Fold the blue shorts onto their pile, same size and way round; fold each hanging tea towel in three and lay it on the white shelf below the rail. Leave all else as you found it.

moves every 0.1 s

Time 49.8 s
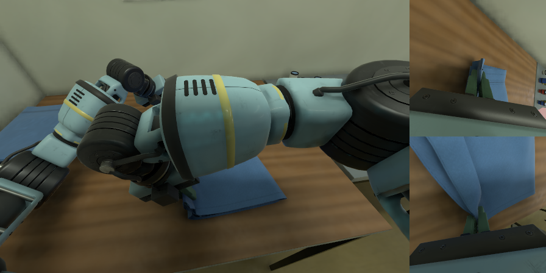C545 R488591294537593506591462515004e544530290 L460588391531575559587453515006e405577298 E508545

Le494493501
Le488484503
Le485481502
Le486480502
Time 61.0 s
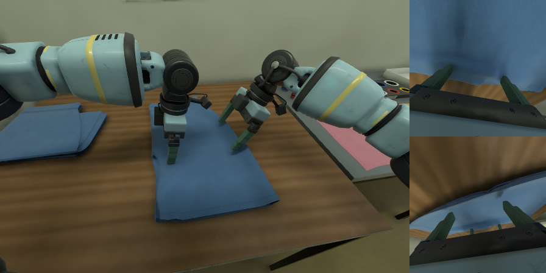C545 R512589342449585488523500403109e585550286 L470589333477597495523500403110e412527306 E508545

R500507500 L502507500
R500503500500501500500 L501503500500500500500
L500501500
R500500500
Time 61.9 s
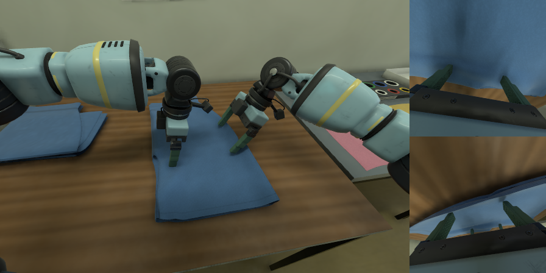C545 R512592342448585488522500403109e585551286 L470591333476597495523501403110e413528307 E508545

R500507500 L500509499e500502501
R500508500 L500511499e501501501
R500508500 L500509500
R500506500 L500508500
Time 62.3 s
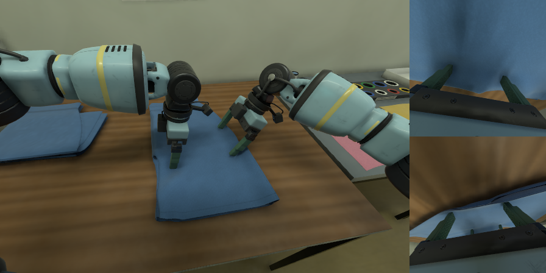C545 R512595342448585488522500403109e585553286 L471594333477597495523500403109e413528307 E508545

R500505501 L500509500
hold
hold
R499500501
R498496500
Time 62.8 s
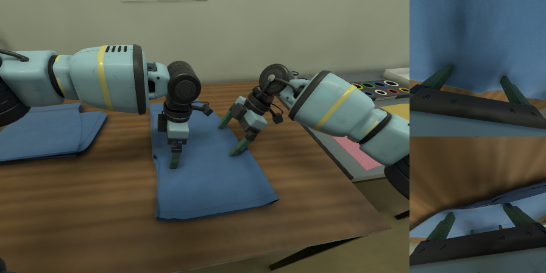C545 R512595342448585488522500403109e585553286 L471594333477597495523500403109e413529307 E508545

R498494500
R498493500
R496495500
R493499500
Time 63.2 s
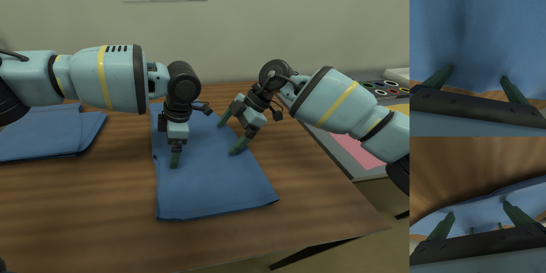C545 R511592342448585488522500403109e585552287 L471594333477597495523500403109e413529307 E508545

R493501500
R495502500
R496503500
R498505500
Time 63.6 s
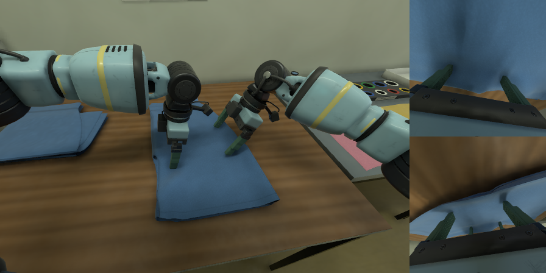C545 R508593341449585488522500403109e583552287 L471594333477597495523500403109e413529307 E508545

R499507501
R500508501
R500507501
R500506501
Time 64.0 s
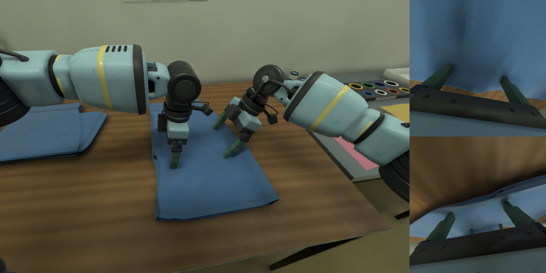C545 R508595341448585488522500403109e583553287 L471594333477597495523500403109e413529307 E508545

R500506501
hold
hold
R500506501500500500490 L500508500500500500490
R500506501500500500490 L500508500500500500490
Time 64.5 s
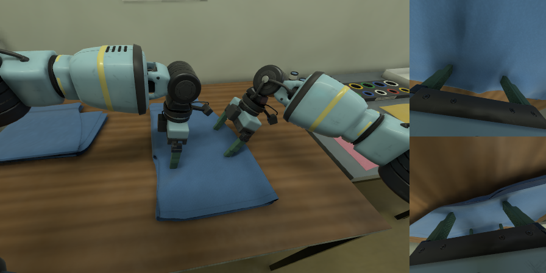C545 R508595341448585488522500403101e583554287 L471594333477597495523500403109e413529307 E508545

R500506501500500499493 L500509500500501500490
hold
hold
L499508500500500501493
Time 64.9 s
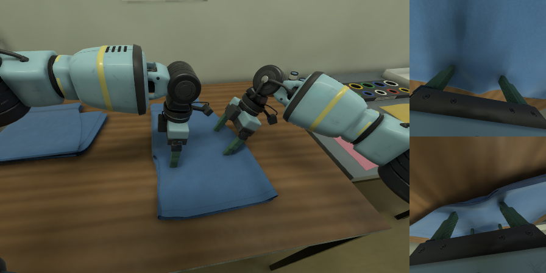C545 R508595342448585488523500403094e583553287 L471594333477597495522500402100e413529308 E508545

hold
hold
R501506501500500500490 L499509501500500500490
R501506501500500500490 L499509501500500500490
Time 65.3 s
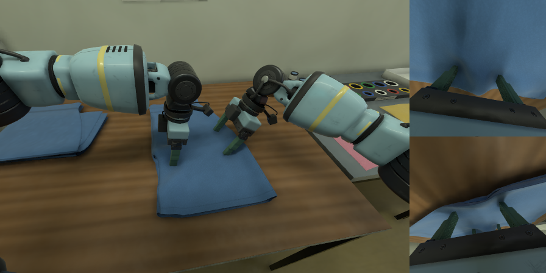C545 R508595342448584488523500403088e583554287 L471594333477597495522500402086e413529308 E508545

R500506501500500499491 L498508501500499500495
R500506501500500499495
hold
L498508501500500501500
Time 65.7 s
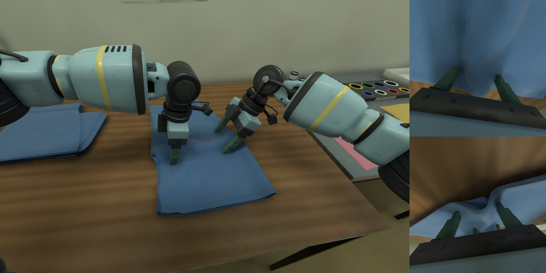C545 R508595341448585488523500403080e583553287 L471594333477597495523500403082e413529307 E508545

R500506501500500499490 L498508501500500501490
R500506501500500499490 L498508501500500501490
R500506501500500499490 L499509501500500501493
R501506501500500500496
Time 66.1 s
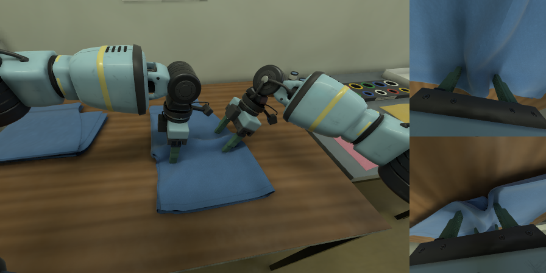C545 R508595342448585488523500403071e583553287 L471594333477597495522500403067e413529308 E508545

hold
hold
R500506501500500499490 L498508501500500500490
R500506501500500499490 L498508501500500500490
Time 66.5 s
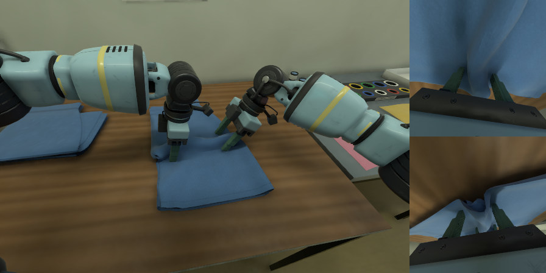C545 R508595342448584488523500403059e583554287 L471594333477597495522500403058e413529308 E508545

R500506501500500499494 L498509501500500501495
hold
hold
hold
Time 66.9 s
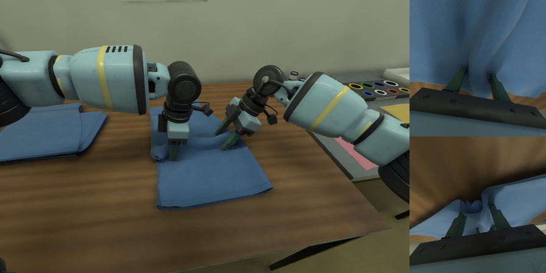C545 R508595342448585488523501403053e583554287 L471594333477597495522500402054e413529308 E508545

R500506501499500499490 L499508501500500500490
R500506501499500499490 L499508501500500500490
R500506501500500499495 L498509501500499500494
hold
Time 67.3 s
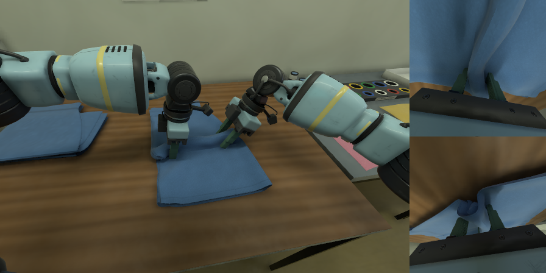C545 R508595342448585488523500403040e583553287 L471594333477597495522500402041e413529307 E508545

L498508501500500501500
hold
R501506500499500500490 L499509501500500501490
R501506500499500500490 L499509501500500501490
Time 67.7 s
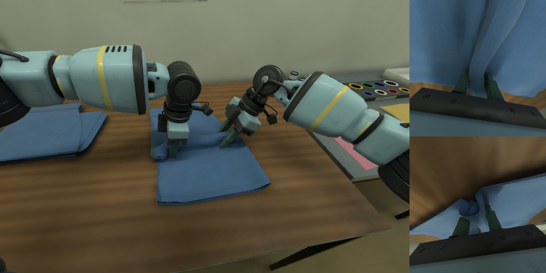C545 R508595342448584488523500403031e583554287 L471594333477597495522500403032e413529308 E508545

R501506501500500499495 L498509501500500501493
hold
hold
hold
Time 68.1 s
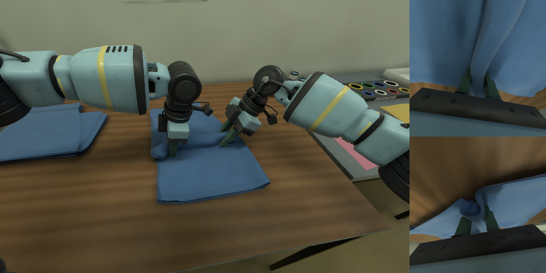C545 R508595342448585488523501403027e583554287 L471594333477597495522500403027e413529308 E508545

R501506501499500499490 L498509501500500500490
R500506501499500499490 L498509501500500500490
R500506501499500499492 L498509501500500501492
hold
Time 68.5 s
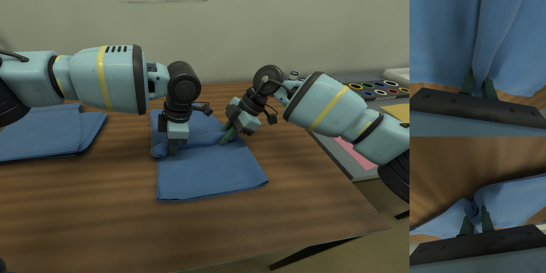C545 R508595342448585488523500403015e583554287 L471594333477597495522500402015e413529308 E508545

hold
hold
R500506501500500499493 L498509501500499500493
R500506501500500499493 L498509501500499500493
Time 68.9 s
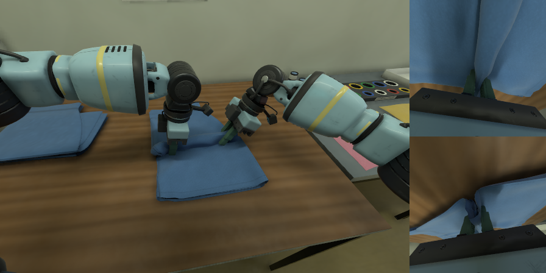C545 R508595341448585488523500403013e583553287 L471594333477597495523500403012e413529308 E508545

R500506501500500500493 L498509501500500501494
R500506501500500500493 L498509501499500501494
R500506501500501499493 L498509501499500500495
L498509501500500500495
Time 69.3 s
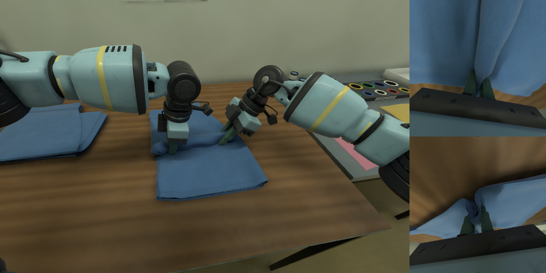C545 R508595341448585489522501403013e583554287 L471594333477597494523500403010e413529308 E508545

R500506501499500499500 L498509501500500501495
hold
hold
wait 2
R500504502501500500500 L498507501501500501500
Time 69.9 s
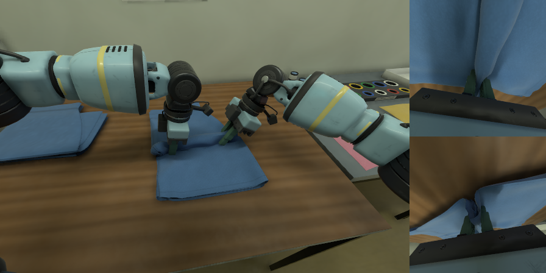C545 R508595341448585488523500403013e583553287 L471594333477597495523500403010e413529308 E508545

R500502502 L498505502502500501500
R500498502503500500500 L498501503503500501500
R499493503505501501500 L498496503504500502500
R499488504506501502500 L498490503506500502500
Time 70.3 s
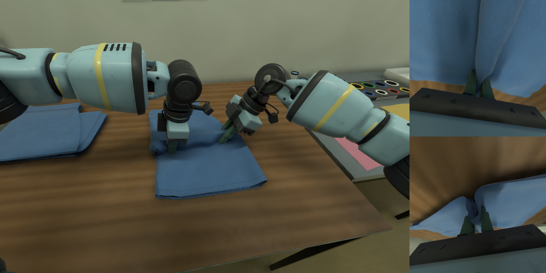C545 R507593342447585493522506403013e585553286 L470592333475597500522505403009e413528307 E508545

R500484504506500502500 L498485504507500502500
R499482504507500502500 L498482504507500502500
R499481505508500502500 L499481504508500502500
R499479505509500503500 L499480505509500503500e501484496
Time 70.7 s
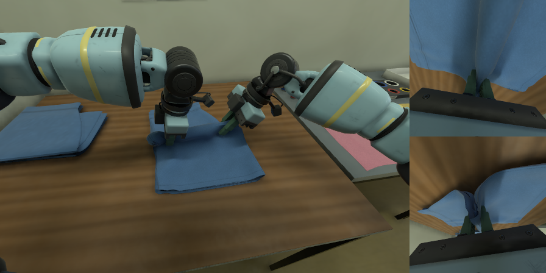C545 R507585344444583502522517404012e588550285 L470584335472595511522517404009e413523306 E508545

R499479505509500503500 L499479505509500503500e502481495
R499480505509500502500 L499479506509500502500
R499479505509500502500 L499479506509500502500
R498480505509500501500 L498480506509500502500
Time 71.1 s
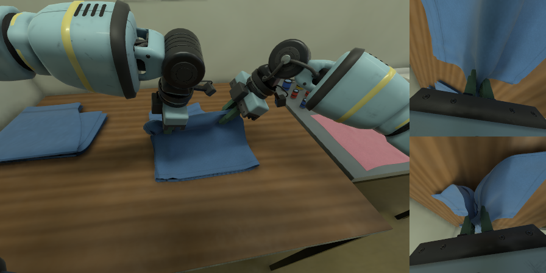C545 R506576346442580514522531408012e591547284 L469575337469592524521531407009e413516304 E508545

R498481506509501501500 L499481506509500501500
R498482507509501501500e506489497 L499482509510501500500
R498481509510502500500e504488498 L499482512510502500500
R497480511510504500500 L498480517510504500500
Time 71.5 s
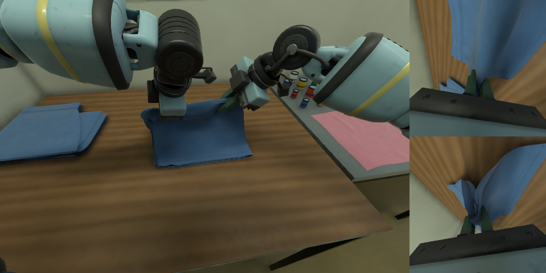C545 R505567350442577527519545413012e592543283 L469566342469587538519544412009e412512302 E508545

R496479514511506499500 L498479523511506499500
R495479517512508499500 L498478528513508499500
R495478519513510499500 L497477532514510499500e489494494
R495477520514511498500 L497477535514511498500e487496494
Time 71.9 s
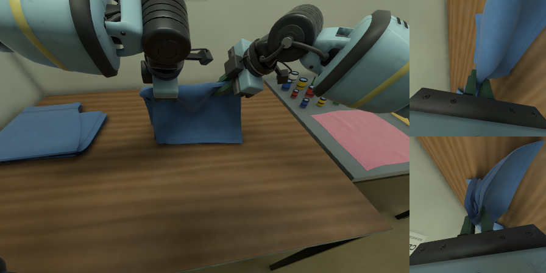C545 R504558358448571548509560420012e591537284 L468557355477579557509560421009e408509299 E508545

R494475521514512498500 L498475538514512497500e485504497
R493475522514513498500 L498476540514513498500e485512500
R494475524515514498500 L497476542515513498500
R494475524514514498500 L498476542515514497500
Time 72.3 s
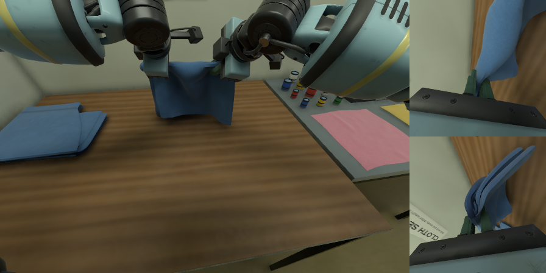C545 R501548366460562568499574432012e585530286 L467547370490567573499573432009e402512299 E508545

R494475523514514498500 L498475541514514497500
R494477522514514498500 L498476541514514498500
R495478521513514498500 L498478540514514498500e490507498
R496479520512514498500 L498480537513514498500
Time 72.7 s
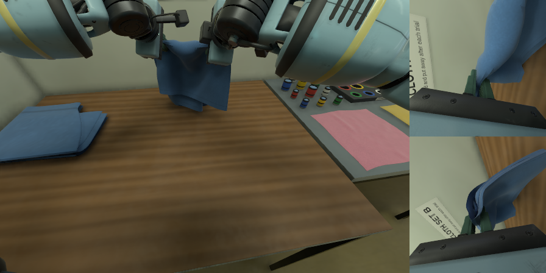C545 R499538376478547585489586450011e575525288 L466537388508551585489586450009e398516298 E508545

R495480518512513499500 L499480535512513498500
R496482516511511499500 L499482531511512498500
R497484515509510498500 L499484528510510498500
R497487512507509499500 L500487523508509498500
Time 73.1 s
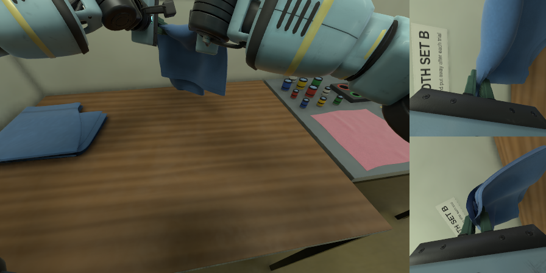C545 R496529384496532595483593468011e563523289 L465528404526536590483593468008e397519299 E508545

R497489509506507499500 L500489519506507498500
R499493506505505499500 L500492513505505499500
R500495504503503500500 L500496508503503500500
R500498502502501500500 L500498504
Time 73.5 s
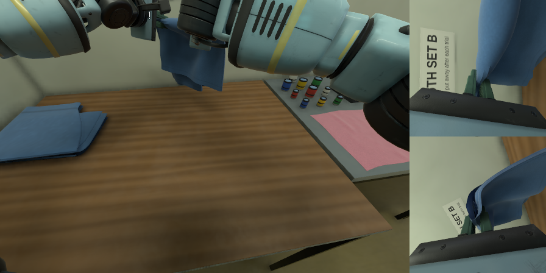C545 R496527387503527596482595474011e557522289 L464526409532531590482595474009e399521300 E508545

hold
L500499500501500499500
hold
hold
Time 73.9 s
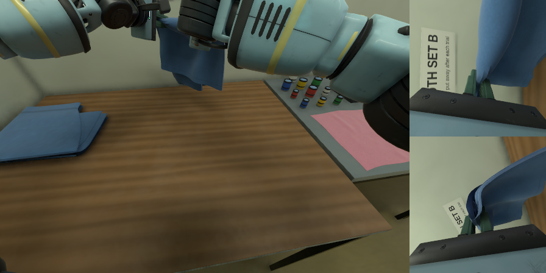C545 R496527387502526597482595475011e557522289 L465526409533530590483595475008e399521301 E508545

hold
hold
hold
hold
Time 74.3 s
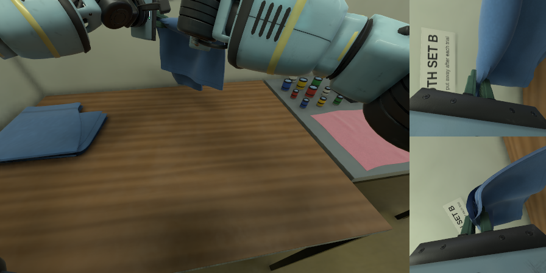C545 R496527387502526597482595475011e557522289 L465526409533530590483595475008e399521301 E508545

hold
hold
hold
hold
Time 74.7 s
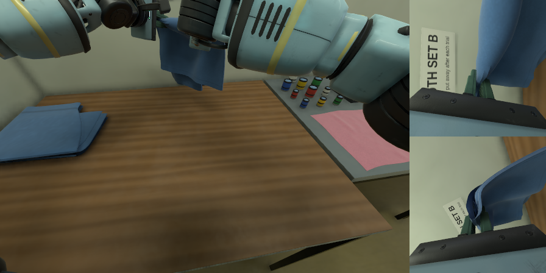C545 R496527387502526597482595475011e557522289 L464526409533530590483595475009e399521301 E508545

hold
hold
hold
hold
hold
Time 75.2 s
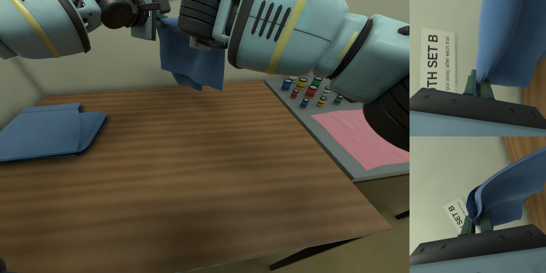C545 R496527387502526597482595475011e557522289 L465526409533530590483595475008e399521301 E508545

hold
hold
hold
Le499512503
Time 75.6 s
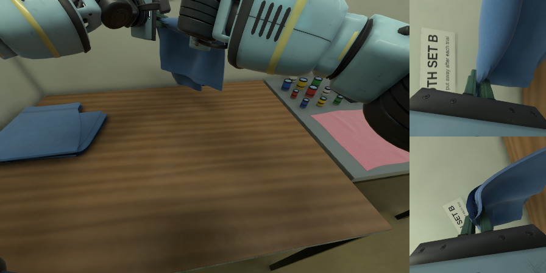C545 R496527387502526597482595475011e557522289 L465525409533530590483595475009e399521301 E508545

Le500520506
Le500520505
L500499500e501517505
Re500502500 Le503519504
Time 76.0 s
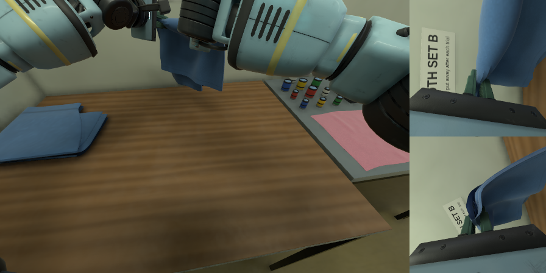C545 R496527387502526596482595475011e557522289 L464526409533530590483595474008e399529303 E508545

Le504519505
Le505518505
Le505518504
Le507519504
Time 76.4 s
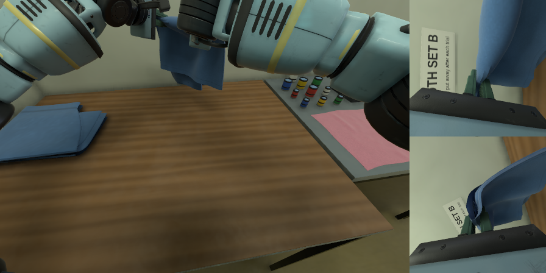C545 R496526387502526597482595475011e557522289 L464525409533530590483595474008e401537304 E508545

L501499500e509520504
L500499500501500500500e509519504
L500500500e508516503
Le505508502
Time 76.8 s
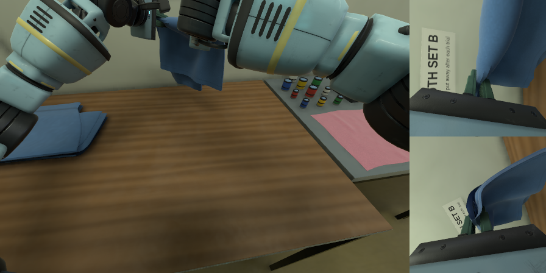C545 R496527387502526597482595475011e557522289 L464526409533530590483595474008e404545306 E508545

hold
hold
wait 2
B500499502
B502498509
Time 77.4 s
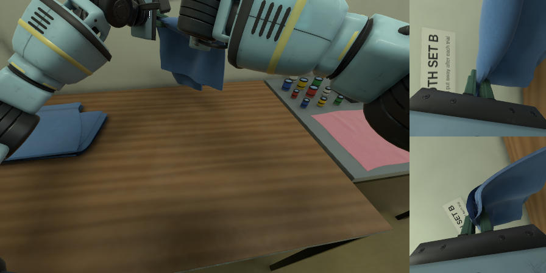C545 R496527387502526597482595475011e557522289 L465526409533530590483595475008e405546306 E508545

B504497520
B506495532
B508493543
B510492553
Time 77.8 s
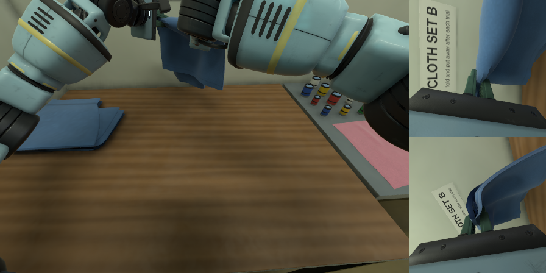C545 R496527387502526597482595475011e558522288 L465526409533530590483595475008e406546307 E508545

B512491561
B513490567
B513489572
B514488576
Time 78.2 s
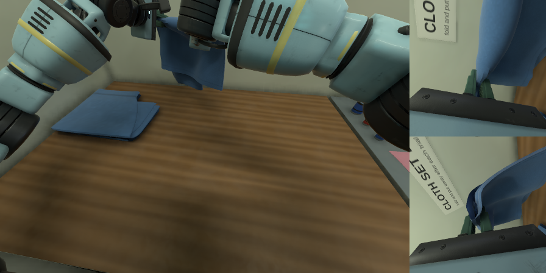C545 R496527387502526596482595475011e559522287 L465526409533530590482595475008e407546308 E508545

B515488577
B515489575
B514489572
B513490567
